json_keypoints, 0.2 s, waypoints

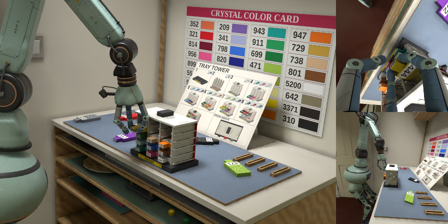R 293 -197 118, 15 0 -99, 99 1 15, 33, tips 0 -22 145, 24 12 146, -23 11 146. Base. Camera -471 -1240 527, 64 73 -26, 76 -65 5
{"arm": {"points": [275.1, -197.5, 236.9, 266.9, -197.7, 114.3, 319.6, -197.0, 122.3], "thumb": [0.0, -21.9, 145.0], "index": [23.7, 12.1, 146.2], "middle": [-22.9, 11.2, 146.1]}, "base": [0.0, 0.0, 0.000]}

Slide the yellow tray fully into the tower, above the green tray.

{"arm": {"points": [255.6, -200.2, 235.6, 248.1, -200.7, 112.5, 303.9, -199.9, 122.2], "thumb": [0.0, -25.6, 145.8], "index": [23.2, 13.3, 146.1], "middle": [-22.9, 13.2, 146.1]}}
